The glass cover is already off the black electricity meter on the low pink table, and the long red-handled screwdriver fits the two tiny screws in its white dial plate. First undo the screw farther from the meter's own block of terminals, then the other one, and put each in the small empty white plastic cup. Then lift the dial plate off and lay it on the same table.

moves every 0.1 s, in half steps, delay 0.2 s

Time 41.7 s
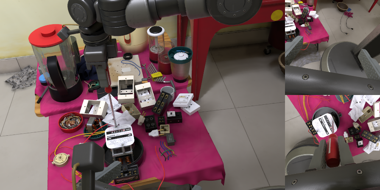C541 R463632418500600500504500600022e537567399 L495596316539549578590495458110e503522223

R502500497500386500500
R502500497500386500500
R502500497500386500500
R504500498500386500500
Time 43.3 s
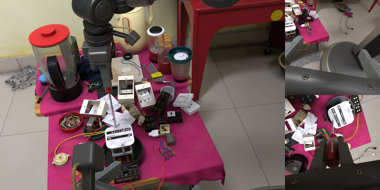C541 R465633418500600500509500400020e534565413 L495596316539549578590495458110e503522223

R497498505500386500500
R496500502500386500500
R496500502500386500500
R495498501500386500500
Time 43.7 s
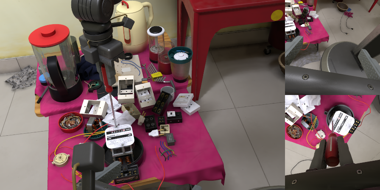C541 R465633419500600500582500442020e529560425 L495596316539549578590495458110e503522223

R496498500500388500500
R496498500500386500500
R496498500500386500500
R497500498500384500500e482476522
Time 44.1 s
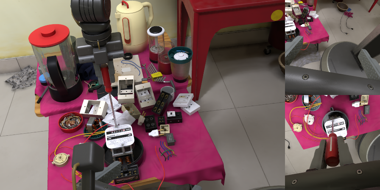C541 R464633419500600500597500524020e524554435 L495596317539549578590495458110e503522223

R497500498500384500500
R498500496500390500500
R499500497498416499500
R499498497500448500500
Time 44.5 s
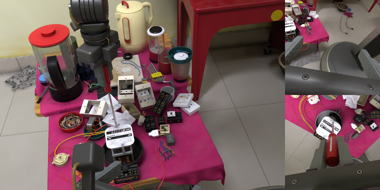C541 R463633418500600500544500590020e519548440 L495596316539549578590495458110e503522223

R500498500500474500500
R498496499
R500490500
R500486500500508500500
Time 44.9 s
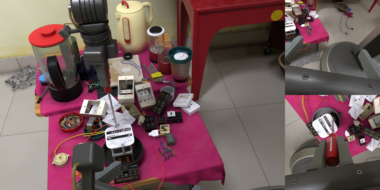C541 R463632418500600500511500599020e517545442 L495596317539549578590495458110e503522223

R500486500500548500500
R501490503500588500500e515520486
R503492502500608500500e520526479
R505494503500614500500
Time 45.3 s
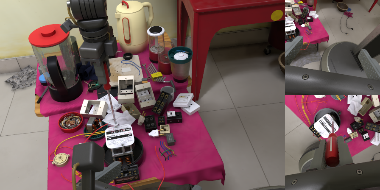C541 R463630418500600500534500594020e517545442 L495596317539549578590495458110e503522223

R503494502500614500500
R503496502500612500500
R504498500501612498500
R504500500501612498500e515524467
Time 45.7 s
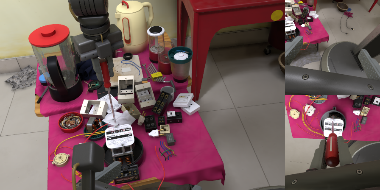C541 R464629419500600500593500537020e521550438 L495596316539549578590495458110e503522223

R503500499500612500500
R504500498502612501500
R504498498502614501500
R505500496500612500500e514524453
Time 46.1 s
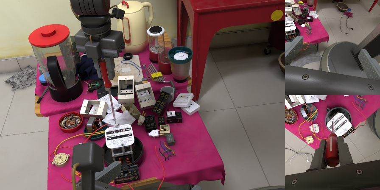C541 R464629419500600500589500455020e524555432 L495596316539549578590495458110e503522223

R499500495500612500500e518530431
R499500495500612500500e529538408
R503500495500612500500
R505498496501614498500
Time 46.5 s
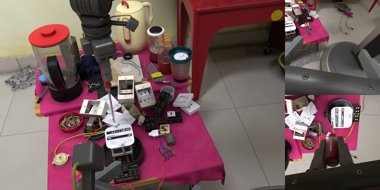C541 R465629418500600499526500403020e528561421 L495596317539549578590495458110e503522223

R499498497503614499500
R497500498502614501500
R497500498502610501500
R496498495502610501500
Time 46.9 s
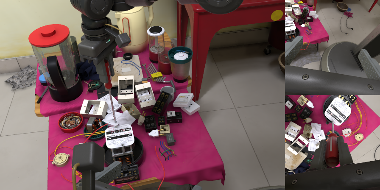C541 R465629417501600500444500417020e534566407 L495596316539549578590495458110e503522223

R495498497502612501500
R496500500502612501500
R495498501501612503500
R497498501499612502500
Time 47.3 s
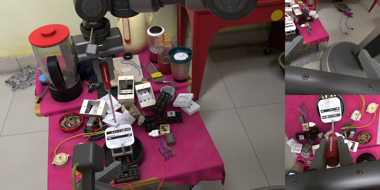C541 R464629417501600500401501487020e538567403 L495596316539549578590495458110e503522223

R497500501500612500500
R498500503501612498500
R497498505502612501500
R497498505502610501500
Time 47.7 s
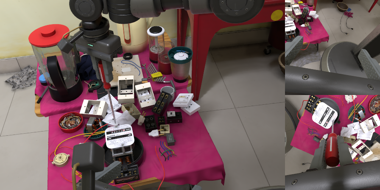C541 R463629417500600499424501565020e539568401 L495596316539549578590495458110e503522223

R500500504500600500500
R501500503500584500500
R500498500500562500500
R499498502501536498500
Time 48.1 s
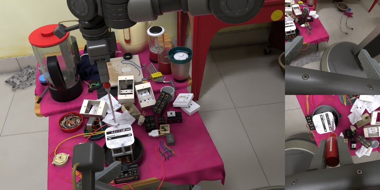C541 R463629418500600500492500600020e538568401 L495596316539549578590495458110e503522223

R499500502501516498500
hold
hold
hold
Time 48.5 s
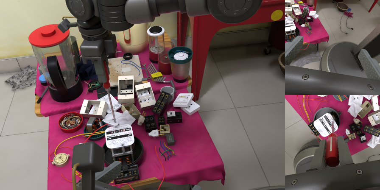C541 R463629418500600500517500599020e537567401 L495596316539549578590495458110e503522223

R502506501500516500500e489498491
R501512503500530500500
R500514500500522500500e483496485
R498510499e487496487
R500508500
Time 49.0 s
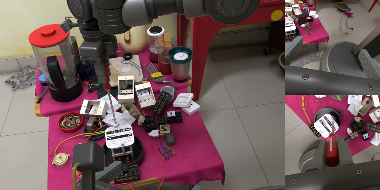C541 R463630418500600500528500596020e535567399 L495596317539549578590495458110e503522223

R500508500
hold
hold
hold
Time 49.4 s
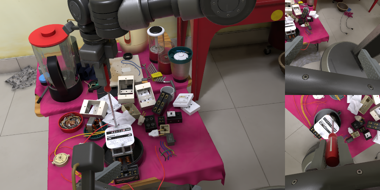C541 R463632418500600500531500595020e533566397 L495596316539549578590495458110e503522223

R501500498500454500500
R499500497500406500500
R502500497499388502500
R502500497499388502500
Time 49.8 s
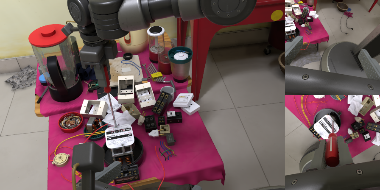C541 R463633418500600500518500598020e534566397 L495596316539549578590495458110e503522223

R503500495500388500500
R503500495500388500500
R504500498498390499500
R504500500498388499500
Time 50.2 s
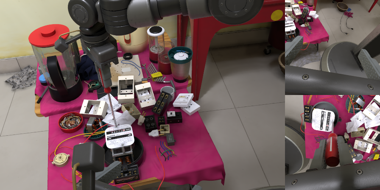C541 R463633417500600500438500578020e538568400 L495596316539549578590495458110e503522223

R504500500500390500500
R505500499500390500500
R504500500500388500500
R503500502500388500500
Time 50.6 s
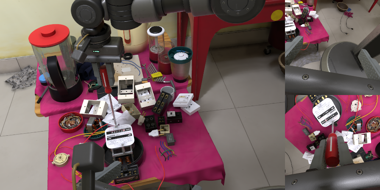C541 R464633417500600500400500507020e540568402 L495596316539549578590495458110e503522223

R503500502500388500500e488496523
R503500502500390500500
R503500507498390499500
R501500505500386500500
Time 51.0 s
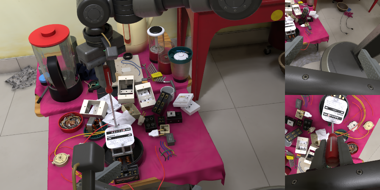C541 R465633417500600500429500429020e539568405 L495596316539549578590495458110e503522223

R500500504500386500500
R500500504500388500500
R499500506501388498500
R497500505500388500500
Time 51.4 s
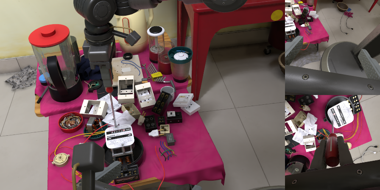C541 R465633418499600500505500400020e536566411 L495596316539549578590495458110e503522223

R497500505500388500500
R496500502500388500500
R496500502500388500500
R495500501500390500500
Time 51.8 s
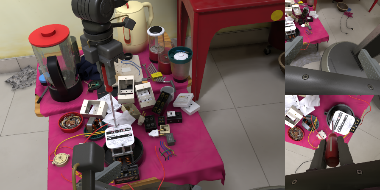C541 R465633419500600500578500438020e530561422 L495596316539549578590495458110e503522223

R496500500500388500500
R496500500500388500500
R497500498500388500500
R495500497500388500500e481478524
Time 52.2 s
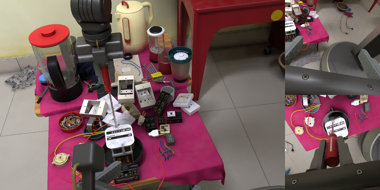C541 R464633419500600500599500517020e525555433 L495596316539549578590495458110e503522223

R498500496498388499500
R498500496498392499500
R498498496500418500500
R498498496499448502500
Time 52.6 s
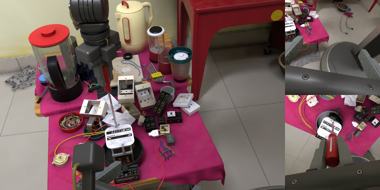C541 R463633419500600500553500585020e520550439 L495596316539549578590495458110e503522223

R498498499499474502500
R500496500
R500490500
R500486500500508500500
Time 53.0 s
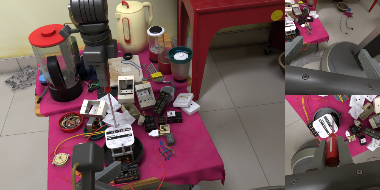C541 R463633418500600500512500599020e518547441 L495596316539549578590495458110e503522223

R501486503501546498500
R502490504501588498500e513518482
R502492504500610500500e519524476
R503494502500612500500e519524476
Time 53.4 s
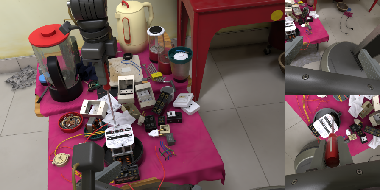C541 R463630418500600500525500597020e518547441 L495596316539549578590495458110e503522223

R503494502500614500500
R505496503500614500500
R504498500500614500500
R505500499501614498500e515524463
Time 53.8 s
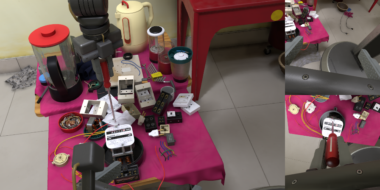C541 R464629419500600500588500547020e522552436 L495596316539549578590495458110e503522223

R505500499501612498500
R505500499501614498500
R504500498502612501500e515526451
R500498496502612501500e527536420
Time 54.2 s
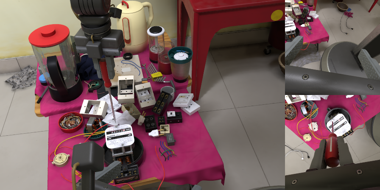C541 R465629419500600500593500464020e525557429 L495596316539549578590495458110e503522223

R501500494500614500500e537538403
R505500496500612500500
R505498496502614501500
R499498497502614501500
